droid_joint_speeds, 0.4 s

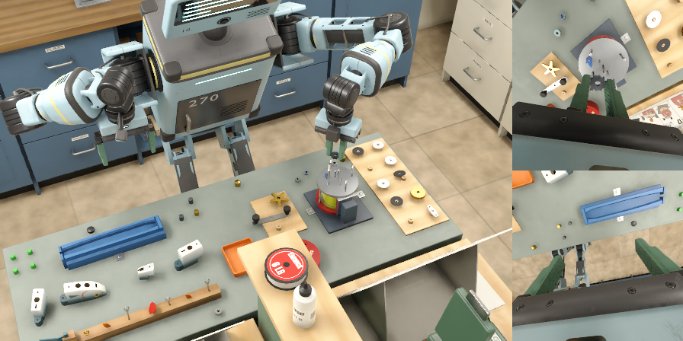R joints 144 66 -82 117 -64 115 -123, 374 -333 288, 0 -1 -100, -1 -100 1, 110. L joints 140 40 -102 102 -71 90 11, 489 190 189, 0 0 -100, 76 65 0, 23. Torso joints 414. Base. Camera 1603 -481 1424, -65 26 -71, 39 92 -2

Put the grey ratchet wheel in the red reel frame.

[0.00, 0.00, 0.00, 0.00, 0.00, 0.00, 0.00, 0.00, -0.05, -0.15, 0.04, -0.12, -0.02, -0.01, -0.16, 1.00, 0.000, 0.000, 0.000, 0.000]
